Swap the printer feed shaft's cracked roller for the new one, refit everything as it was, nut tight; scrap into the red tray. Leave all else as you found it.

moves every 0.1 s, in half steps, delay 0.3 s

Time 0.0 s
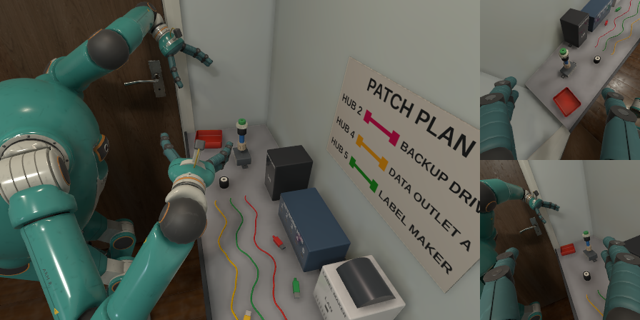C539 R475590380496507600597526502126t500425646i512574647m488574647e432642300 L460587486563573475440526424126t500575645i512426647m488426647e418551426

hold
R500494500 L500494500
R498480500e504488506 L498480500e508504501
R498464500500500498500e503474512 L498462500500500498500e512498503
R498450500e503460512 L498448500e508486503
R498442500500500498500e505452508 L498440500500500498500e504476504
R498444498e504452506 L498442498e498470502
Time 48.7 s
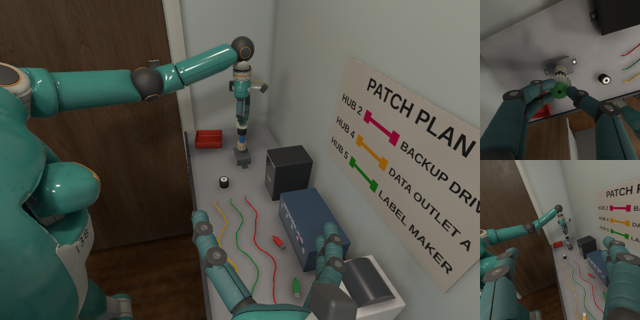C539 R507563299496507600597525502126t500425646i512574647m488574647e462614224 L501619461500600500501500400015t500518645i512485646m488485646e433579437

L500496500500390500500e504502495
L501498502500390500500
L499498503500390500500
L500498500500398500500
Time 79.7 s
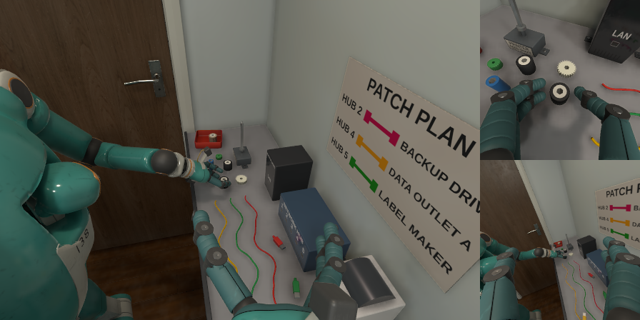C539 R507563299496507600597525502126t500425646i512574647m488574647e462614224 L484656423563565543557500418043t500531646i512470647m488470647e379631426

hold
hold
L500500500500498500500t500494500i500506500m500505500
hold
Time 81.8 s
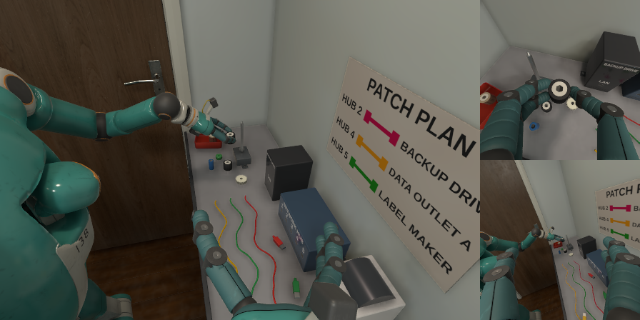C539 R507563299496507600597525502126t500425646i512574647m488574647e462614224 L492619442570564532541500409027t500522645i512478647m488478646e387611445

L519500550
L510502522502502499500
hold
L500502500
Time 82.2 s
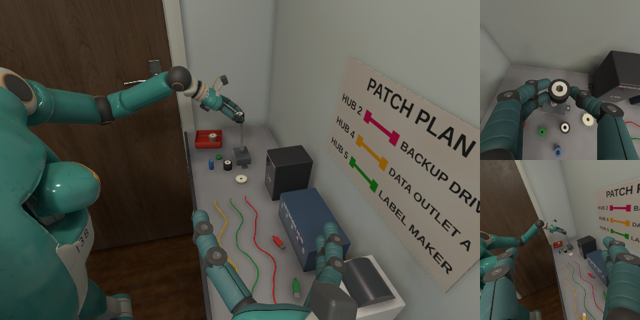C539 R507563299496507600597525502126t500425646i512574647m488574647e462614224 L499614459573565523531500405027t500522645i512478647m488478646e388604450

hold
hold
hold
L501504497498500504500
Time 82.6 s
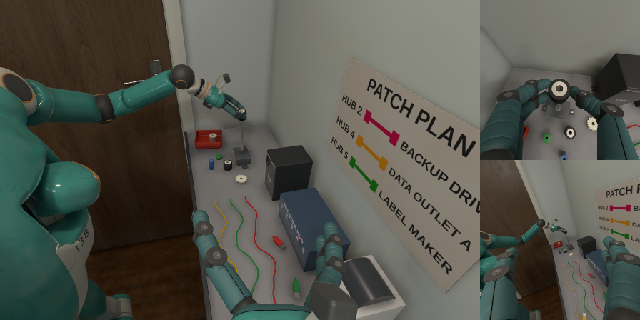C539 R507563299496507600597525502126t500425646i512574647m488574647e462614224 L500614461573564523530500405027t500522645i512478647m488478646e388604450

L502510499497500507500
L502518499
L500524500
L500528500
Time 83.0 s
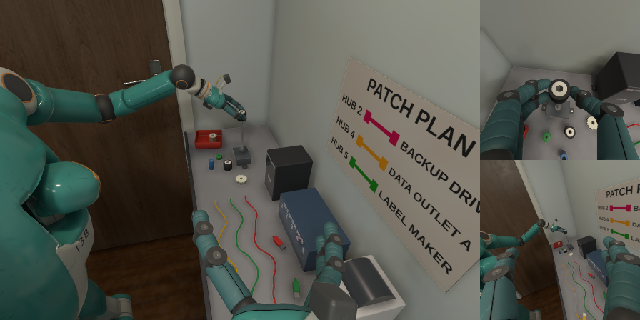C539 R507563299496507600597525502126t500425646i512574647m488574647e462614224 L500615461572565523530500405027t500522645i512478647m488478646e388604450

L500532500
L500548500e490516492
L500566500e487522487
L500578500e488528482
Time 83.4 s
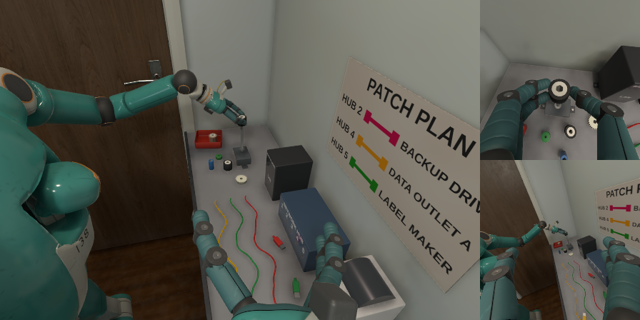C539 R507563299496507600597525502126t500425646i512574647m488574647e462614224 L500621461571566523530500405027t500522645i512478647m488478646e388606448

L500578500
L500572500
L500556500
L500538500
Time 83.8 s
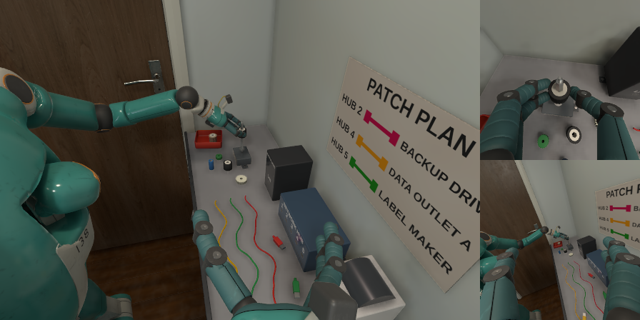C539 R507563299496507600597525502126t500425646i512574647m488574647e462614224 L500634461571566523530500405027t500522645i512478647m488478646e386610446

L500524500
L500512500
hold
hold
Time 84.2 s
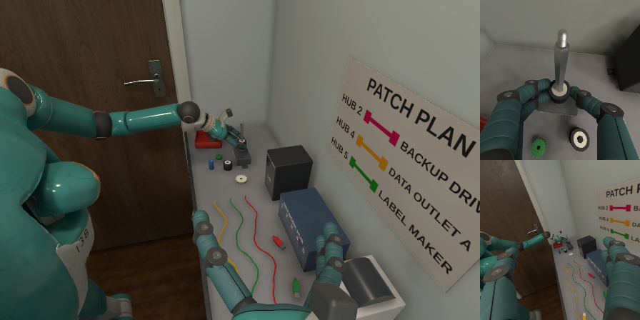C539 R507563299496507600597525502126t500425646i512574647m488574647e462614224 L500646461571566523530500405027t500522645i512478647m488478646e384615442

L500502500500498500500t500493498i500506498m500505498
L500500500t500501500i500501500m500501500
Lt500502500i500499500m500499500
L497500499t500503500i500497500m500497500
L481498493t500503500i500496500m500496500
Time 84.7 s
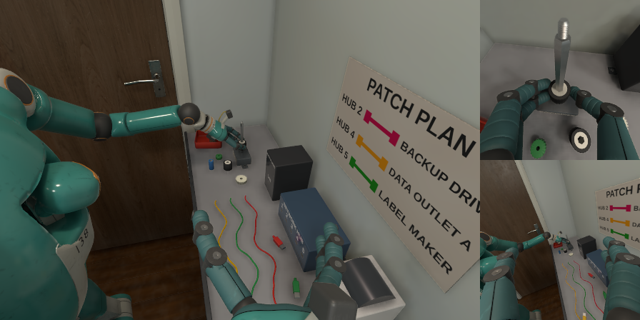C539 R507563299496507600597525502126t500425646i512574647m488574647e462614224 L500646461571566523531500405027t500522645i512478647m488477646e384616442

L462496487t500506500i500494500m500494500
L436492473499492498500i500495499m500496500e439510495
L414492459501484497500i500497500e423522482
L408502449504474495500i500499500e422542456
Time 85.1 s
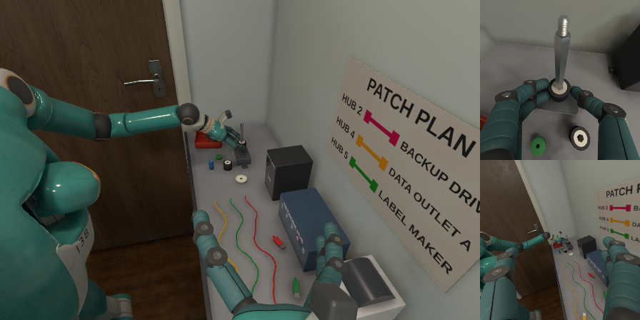C539 R508563299496507600597525502126t500425646i512574647m488574647e462614224 L497646460571566523531500405035t500526646i512474647m488474647e380616442

L414510447504466492500e435556435
L436510459503470493500
L458510473502480496500
L479506487501490497500
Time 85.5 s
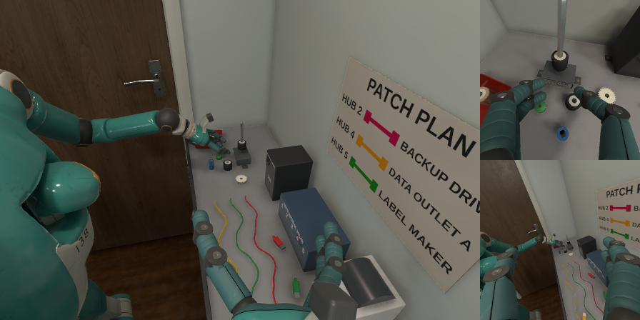C539 R507563299496507600597525502126t500425646i512574647m488574647e462614224 L482645453569565532541500409042t500530646i512470647m488471647e368621437

hold
hold
hold
hold
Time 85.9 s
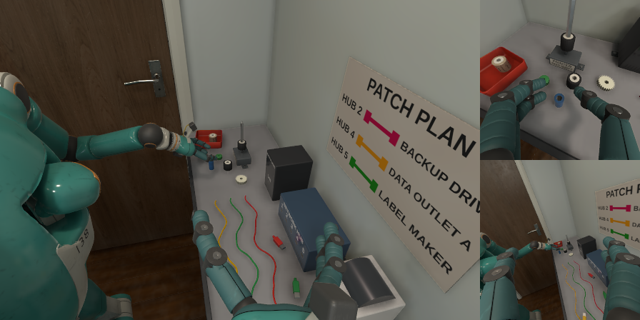C539 R507563299496507600597525502126t500425646i512574647m488574647e462614224 L471647447566562544556500417042t500530646i512470647m488471647e361629427

L499514498t500496500i500505500m500504500
L499530498t500495500m500505500
L499544498t500495500i500505500m500505500
L500548500t500495500i500505500m500505500e493508486
L500540500t500495500i500505500m500505500e493504490
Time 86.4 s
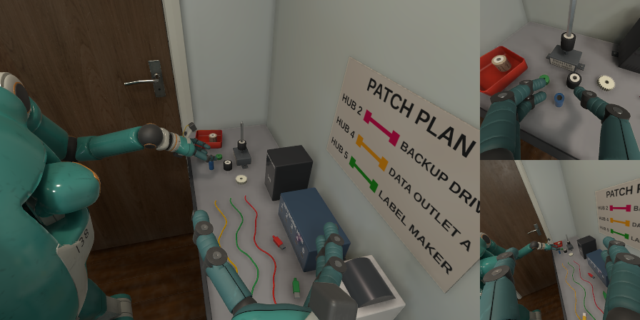C539 R507563299496507600597525502126t500425646i512574647m488574647e462614224 L471649446566562544556500417039t500529646i512472647m488473647e360629426

L500526500t500495500i500505500m500505500e496502493
L500512500t500495500i500505500m500505500
Lt500495500i500505500m500505500
Lt500495500i500505500m500505500
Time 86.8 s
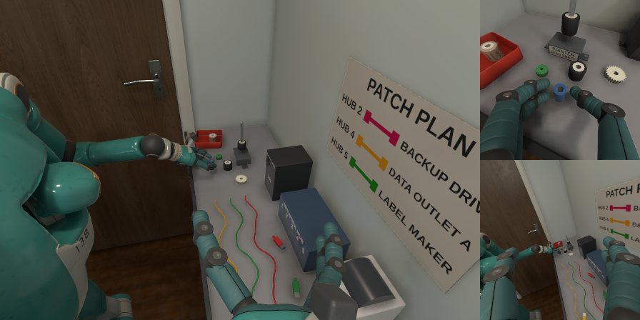C539 R507563299496507600597525502126t500425646i512574647m488574647e462614224 L471657446566562544556500417028t500523646i512478647m488478647e359631424

Lt500495500i500506500m500505500
Lt500497500i500506500m500505500
L500498500t500498499i500502499m500501499
L500486500t500494497i500503498m500503498
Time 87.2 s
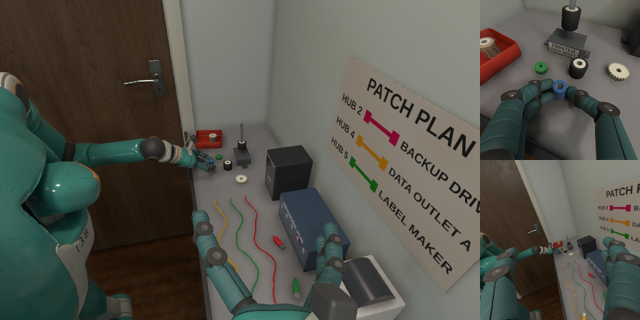C539 R507563299496507600597525502126t500425646i512574647m488574647e462614224 L471659446566562544556500417017t500517646i512483647m488483647e359631423

L500466500t500491496i500505497m500505497
L501438502t500491497i500506498m500507498
L504416502t500492497i500507498e521482534
L514404507e538476542
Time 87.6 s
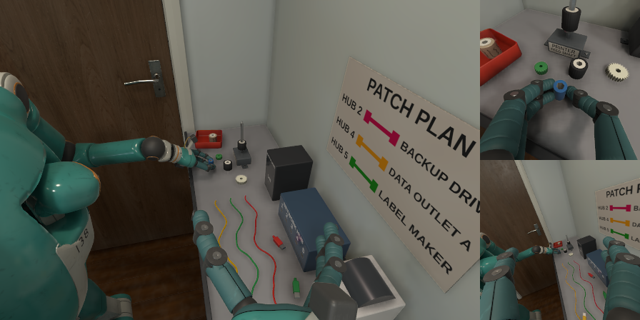C539 R507563299496507600597525502126t500425646i512574647m488574647e462614224 L471657446565562544556500417014t500516645i512485647m488484646e359630424

L529402514e557476541
L541404521500498500500e570474540
L546412525e578470537
L555416528e581466535
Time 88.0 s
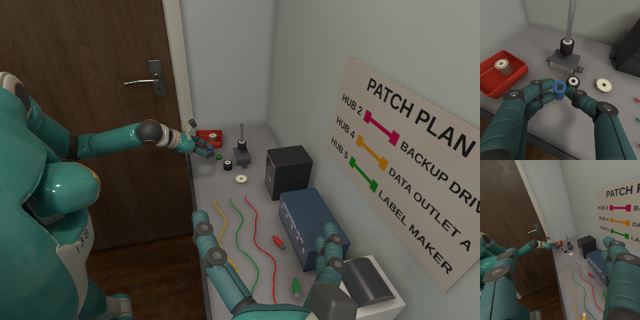C539 R507563299496507600597525502126t500425646i512574647m488574647e462614224 L472641447566562544556500417013t500515645i512485647m488485647e363627430

L562424531e582462529
L571444537500498500500e581464520
L576468538e574470510
L563490530
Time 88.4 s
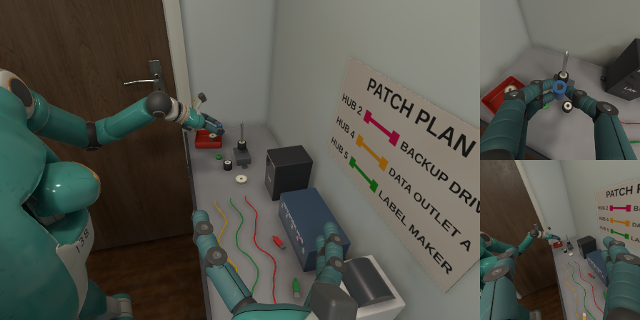C539 R507563299496507600597525502126t500425646i512574647m488574647e462614224 L484620453565562544556500417013t500515645i512485647m488485647e384619439

L541498521502500499500
L519502511
hold
hold
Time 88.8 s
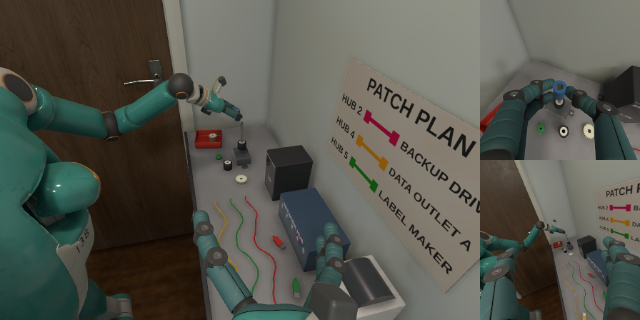C539 R508563299496507600597525502126t500425646i512574647m488574647e462614224 L498614460565562544557500418013t500515645i512485647m488485647e396614440

hold
L500506500501498504500
L502512499500498507500
L502518499
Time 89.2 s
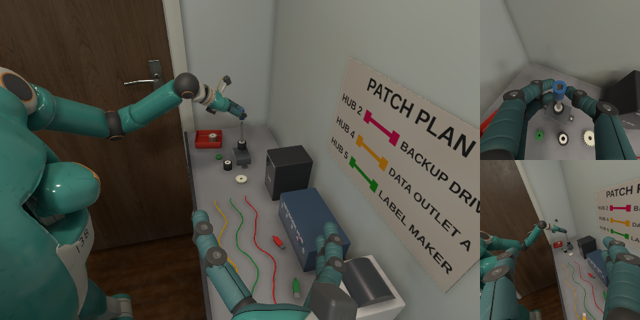C539 R507563299496507600597525502126t500425646i512574647m488574647e462614224 L500614461565561545557500418013t500515645i512485647m488485647e397614440

L502522499499500503500
L500528500
L500536500
L500554500e482516491
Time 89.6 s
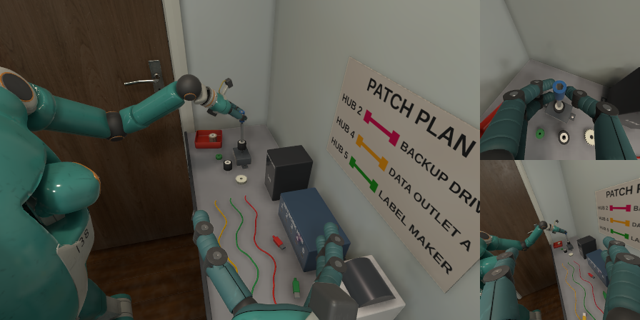C539 R507563299496507600597525502126t500425646i512574647m488574647e462614224 L500617461562564545558502418013t500515645i512485647m488485647e398614440

L500568500
L500568500
L500560500
L500542500
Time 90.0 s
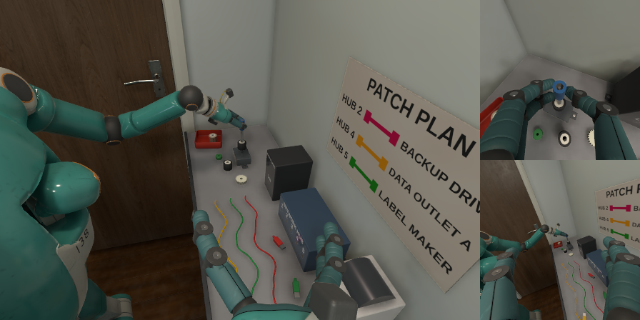C539 R507563299496507600597525502126t500425646i512574647m488574647e462614224 L500628461562564545558502418013t500515645i512485647m488485647e394618437

L500528500
hold
L500504500
hold
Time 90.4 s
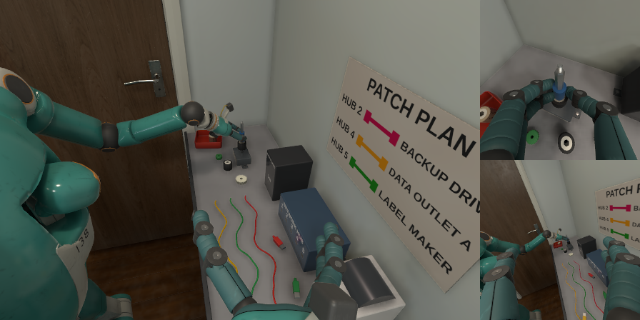C539 R507563299496507600597525502126t500425646i512574647m488574647e462614224 L500638461562564545558502418013t500515645i512485647m488485647e392622434

hold
L500502500t500494498i500505498m500505498
L500500500500498500500t500498499i500502499m500502499
Lt500501500i500499500m500499500
L497500499500502500500t500502500i500498500m500498500
L483498490t500503500i500497500m500497500
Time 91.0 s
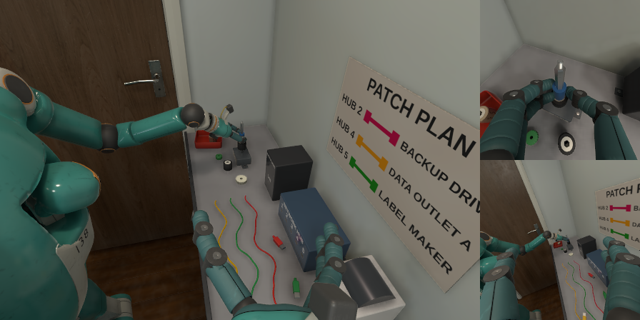C539 R507563299496507600597525502126t500425646i512574647m488574647e462614224 L500639461562564546558502418013t500516645i512485647m488485647e392622434

L470498477500498500500t500504500i500496500m500496500e474506501
L457508461498490501500t500512500i500488500m500488500
L452524453497480502500t500519500i500481500m500481500
L460542452496470501500m500484500
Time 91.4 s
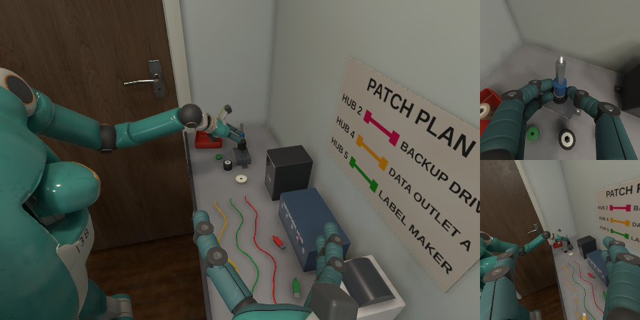C539 R507563299496507600597525502126t500425646i512574647m488574647e462614224 L498638459562564545558502418019t500518645i512482647m488482647e391622434

L475548456496466501500
L487542466496472501500
L491530480497480502500i500499500e511514473
L494516492498490501500
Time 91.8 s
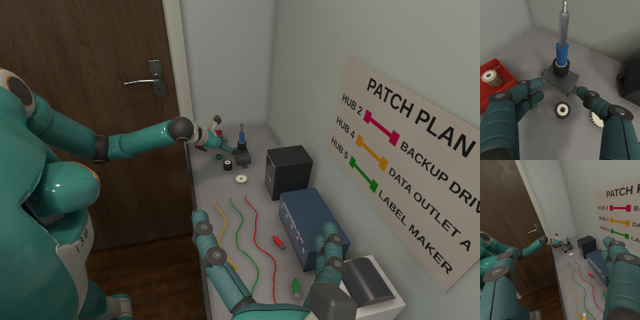C539 R507563299496507600597525502126t500425646i512574647m488574647e462614224 L489645450553565554570501429054t500536645i512465647m488466647e386628427

L499504498
hold
hold
L500512500t500495500i500505500m500505500
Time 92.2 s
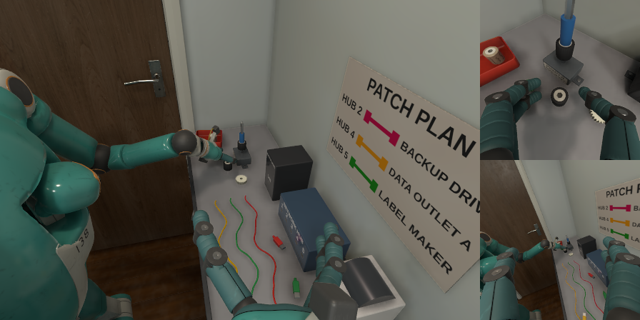C539 R507563299496507600597525502126t500425646i512574647m488574647e462614224 L487650446546567558579500438057t500538645i512463647m488463647e389632420

L500524500
L502536499t500495500i500505500m500505500
L502540499t500495500i500506500m500505500
L500534500t500495500i500506500m500505500
L500520500t500495500i500506500m500505500
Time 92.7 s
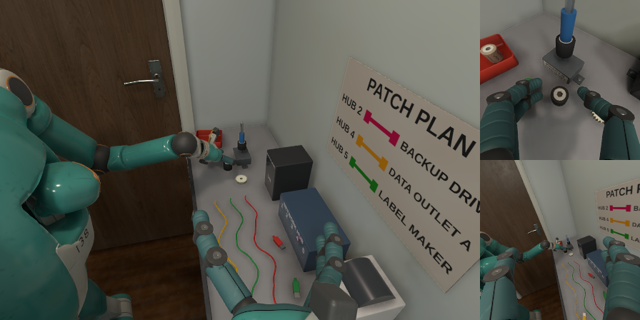C539 R507563299496507600597525502126t500425646i512574647m488574647e462614224 L487653446546567558579500438051t500535645i512466647m488466647e388633419

L500510500t500495500i500506500m500505500
Lt500495500i500506500m500505500
Lt500495500i500506500m500505500
Lt500495500i500506500m500505500
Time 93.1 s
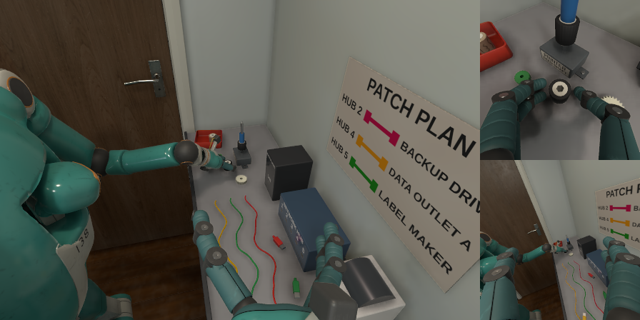C539 R507563299496507600597525502126t500425646i512574647m488574647e462614224 L487659446546567558579500438040t500529645i512472647m488472647e387634417

Lt500499500i500501500m500505500
L500500500t500501500i500501499m500506500
L500488500m500506500e503496508
L500472500t500494498i500506498m500503498e506492513
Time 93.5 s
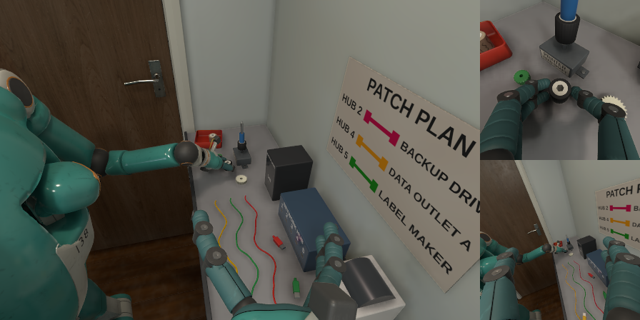C539 R507563299496507600597525502126t500425646i512574647m488574647e462614224 L487660446546567558579500438029t500524646i512478648m488477647e387634417

L501442502t500487497i500509498m500504498e513488515
L501420502t500489497i500507498m500503498e519486518
L503408505500506500500t500490497i500507498m500505498e522480526
L506404508500512500500i500509498m500507498e524474532
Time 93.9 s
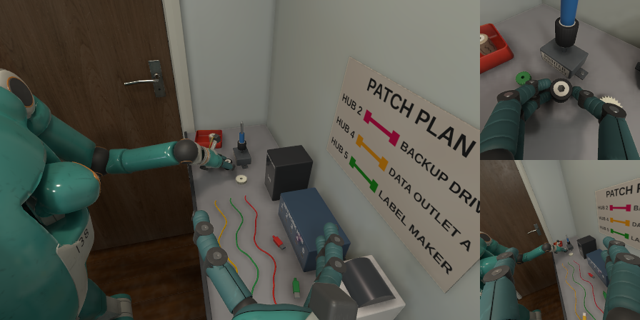C539 R507563299496507600597525502126t500425646i512574647m488574647e462614224 L487656446546567558579500438028t500525646i512479646m488479647e388633420

L508402512500516500500e525470536
L510404515500518500500e527464540
L516408520500520500500e528460541
L525414529500522500500e528456541
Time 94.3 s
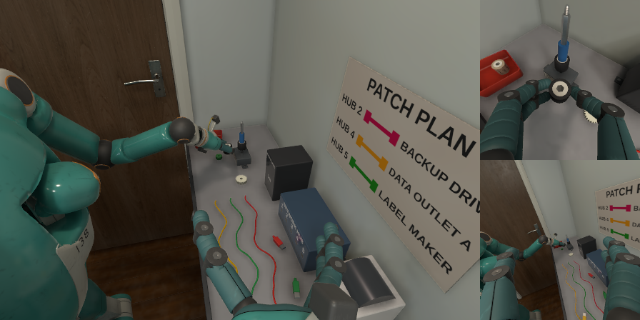C539 R507563299496507600597525502126t500425646i512574647m488574647e462614224 L488635447550567555575500433027t500523645i512479647m488478646e393627426

L535444544501522502500
L544468555500518500500
L538490546500512500500
L526500531t500489497i500510497m500507498
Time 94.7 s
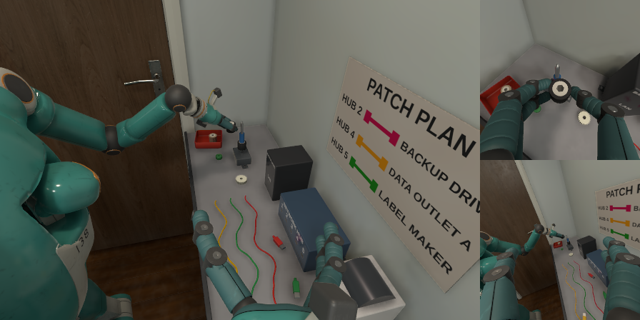C539 R507563299496507600597525502126t500425646i512574647m488574647e462614224 L491618451557567548565500424027t500523645i512479647m488479646e397621433

L513502515t500491497i500509497m500506498
hold
hold
Lm500506499
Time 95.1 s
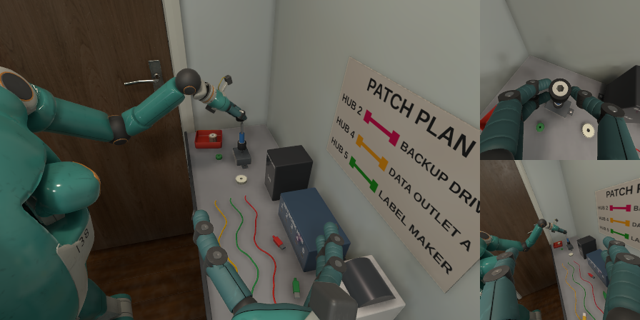C539 R507563299496507600597525502126t500425646i512574647m488574647e462614224 L499615460561567543557500418027t500523645i512479647m488479646e401615437

L500502500
L501506502498502501500
L501510502497502502500
L501516502
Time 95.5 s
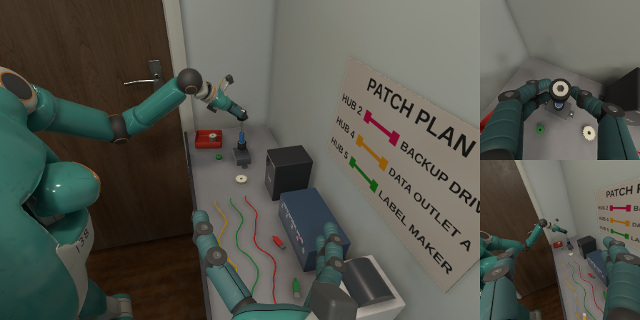C539 R507563299496507600597525502126t500425646i512574647m488574647e462614224 L500615461561567543558500418027t500523645i512479647m488479646e401615437

L500524500
L500530500
L500532500
L500540500e485510496
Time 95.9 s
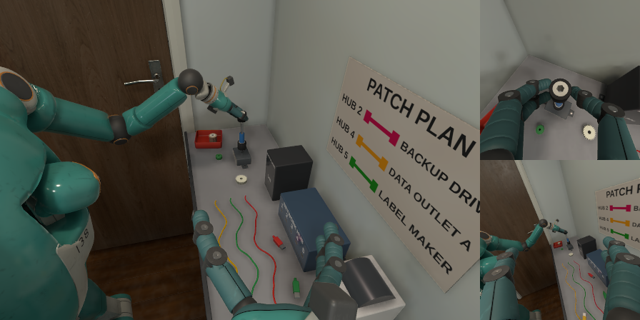C539 R507563299496507600597525502126t500425646i512574647m488574647e462614224 L500617461560568541557499418027t500523645i512479647m488479647e401616436

L500548500498500501500t500490497
L500536500
L500526500
L500514500
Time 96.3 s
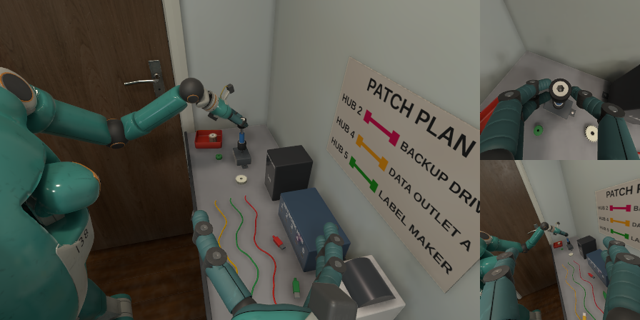C539 R507563299496507600597525502126t500425646i512574647m488574647e462614224 L500625461560568541557499418027t500523645i512479647m488479647e398619435

hold
Li500509497m500506498
Lt500488497i500510497m500507498
Lt500491497i500508497m500506498
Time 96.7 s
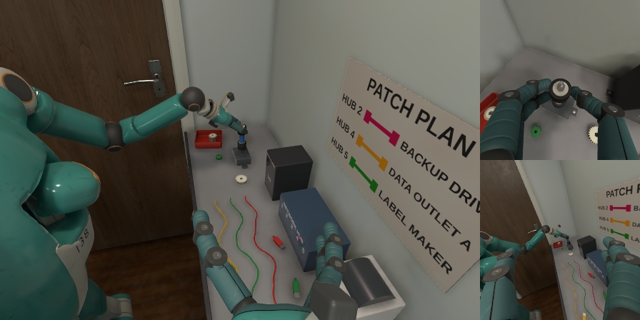C539 R507563299496507600597525502126t500425646i512574647m488574647e462614224 L500630461560568541557499418027t500523645i512479647m488479647e397620434

L500502500t500497499i500503499m500502499
L500500500500498500500t500501500i500499500m500499500
Lt500502500i500498500m500498500
L499500498500502500500t500503500i500497500m500496500
L486498490t500504500i500496500m500495500
L473496482498500501500t500511500i500487500m500488500
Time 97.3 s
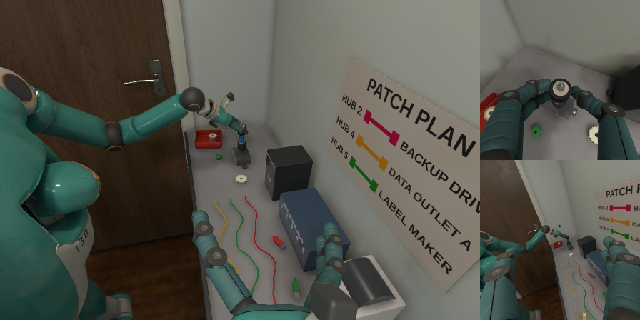C539 R507563299496507600597525502126t500425646i512574647m488574647e462614224 L500630461560568541557499418029t500524646i512479647m488478646e397620434

L466502467496500505500t500510500i500487500m500488500
L468510456492500513500m500491500
L484524455486500522500i500496500
L505534458482500527500
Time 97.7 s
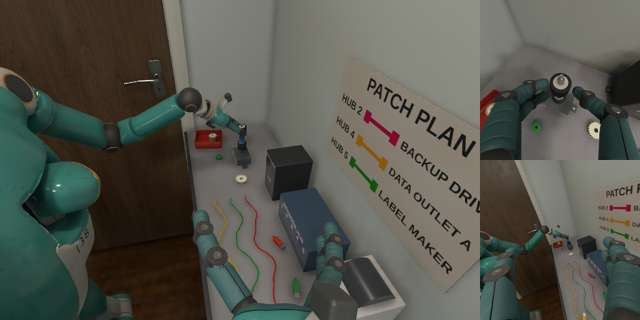C539 R507563299496507600597525502126t500425646i512574647m488574647e462614224 L496629458560569540557499418045t500532646i512470647m488470647e394622433

L516540460480500531500t500501500e558482493
L518540462479502533500
L518540462479502533500
L518540462478500532500
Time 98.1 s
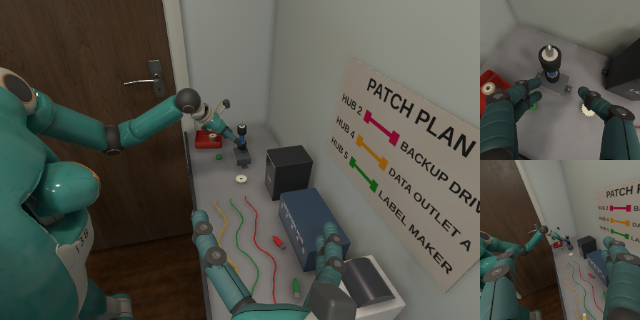C539 R507563299496507600597525502126t500425646i512574647m488574647e462614224 L493634450550580534557499418056t500537646i512464647m488464647e398622431

L518540462478500532500
L518542462480500531500
L518542462480500531500
L517538464481500529500
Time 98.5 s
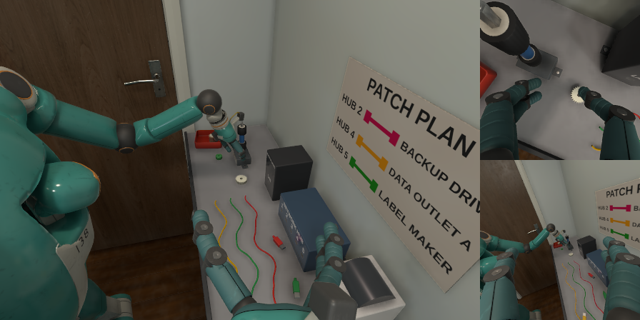C539 R507563299496507600597525502126t500425646i512574647m488574647e462614224 L497643441529594519556500417056t500537646i512464647m488464647e411618428

L514528474486502522500
L508520483490500514500
hold
L501502497498500501500
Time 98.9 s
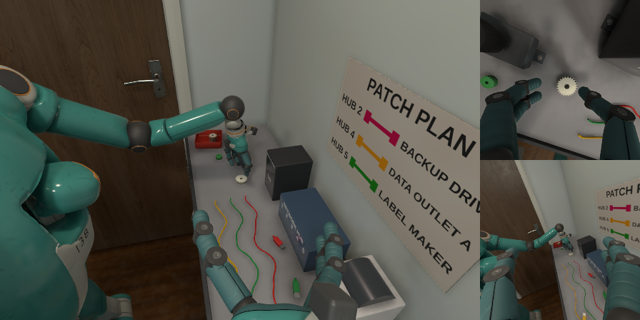C539 R507563299496507600597525502126t500425646i512574647m488574647e462614224 L500652432506600504556500417056t500537646i512464647m488464647e424612422

hold
hold
L500514500t500496500i500505500m500504500
L499528498t500495500m500505500
L498530497t500495500i500505500m500505500
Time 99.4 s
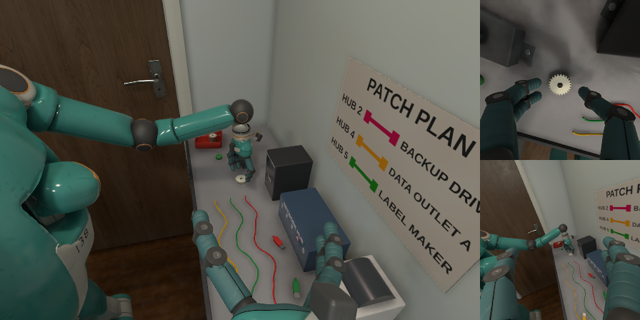C539 R507563299496507600597525502126t500425646i512574647m488574647e462614224 L501655430500600500556500417056t500537646i512464647m488464647e428610420

L499522498t500495500i500505500m500505500
L500514500t500495500i500506500m500505500
Lt500495500i500506500m500505500
Lt500495500i500506500m500505500
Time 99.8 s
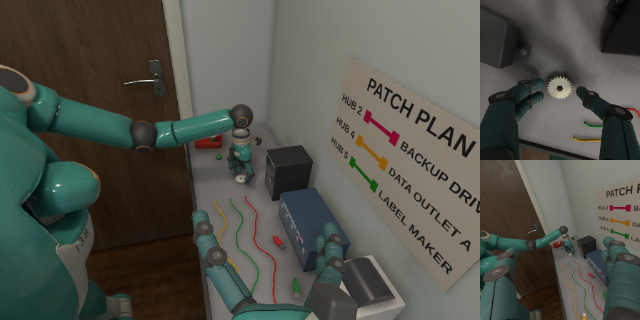C539 R507563299496507600597525502126t500425646i512574647m488574647e462614224 L500659429500600500556500417048t500533646i512468647m488468647e427611420

Lt500495500i500506500m500505500
Lt500499500i500501500m500505500
L500498500t500498499i500502499m500501499
L500484500t500492498i500506498m500504499
